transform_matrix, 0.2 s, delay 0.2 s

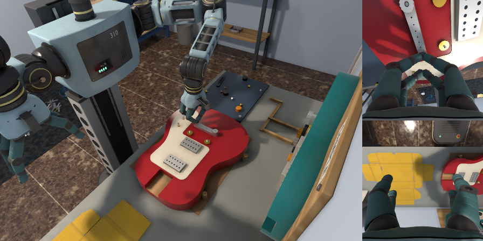R 353 -361 321, 0 0 -100, 0 100 0, 112, tips 19 -66 131, 19 66 131, -19 66 131, -19 -66 131. L 402 84 80, -7 3 -100, -28 -96 0, 2, tips 19 9 131, 19 -9 131, -19 -5 131, -19 6 130. Base. Camera 776 -415 684, -47 53 -71, 80 60 -7
right matrix: -1.000 0.000 -0.001 0.353 0.000 1.000 0.002 -0.361 0.001 0.002 -1.000 0.321; gripper: 0.112; thumb: 0.019 -0.066 0.131; index: 0.019 0.066 0.131; middle: -0.019 0.066 0.131; ring: -0.019 -0.066 0.131
left matrix: 0.956 -0.284 -0.072 0.402 -0.283 -0.959 0.025 0.084 -0.077 -0.004 -0.997 0.080; gripper: 0.002; thumb: 0.019 0.009 0.131; index: 0.019 -0.009 0.131; middle: -0.019 -0.005 0.131; ring: -0.019 0.006 0.130
base: 0.000 0.000 0.000

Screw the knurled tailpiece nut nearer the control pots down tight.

right matrix: -1.000 0.000 -0.001 0.354 0.000 1.000 0.001 -0.361 0.001 0.001 -1.000 0.321
left matrix: 0.210 -0.977 -0.021 0.414 -0.974 -0.211 0.087 0.097 -0.090 0.002 -0.996 0.076; gripper: 0.000; thumb: 0.019 -0.005 0.124; index: 0.019 0.010 0.121; middle: -0.019 0.014 0.121; ring: -0.019 -0.012 0.121
